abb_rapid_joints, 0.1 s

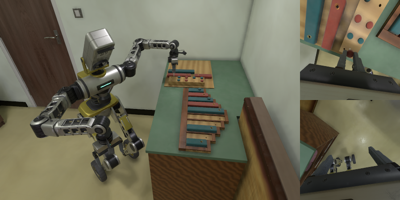R joints 101 42 -91 85 -82 97 -137, 502 -229 899, 0 0 -100, 0 -100 0, 110. L joints 75 132 -70 109 -78 95 30, 135 577 900, 0 0 -100, 77 -63 0, 21. Torso joints 271. Base. Camera 1097 -426 1652, -64 49 -60, 65 76 -7
T_ROB_R: MoveAbsJ [101.0,42.3,-90.9,84.7,-82.5,97.2,-137.2], vmax, fine, tool0;
T_ROB_R: g_MoveTo 110.0;
T_ROB_L: MoveAbsJ [74.5,131.9,-69.8,108.7,-77.5,94.5,29.9], vmax, fine, tool0;
T_ROB_L: g_MoveTo 20.6;
Set_torso [270.8];
Set_base [0.0,0.0,0.0];

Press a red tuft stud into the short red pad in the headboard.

T_ROB_L: MoveAbsJ [70.4,122.8,-64.9,104.8,-77.7,95.1,35.6], vmax, fine, tool0;
T_ROB_L: g_MoveTo 0.0;
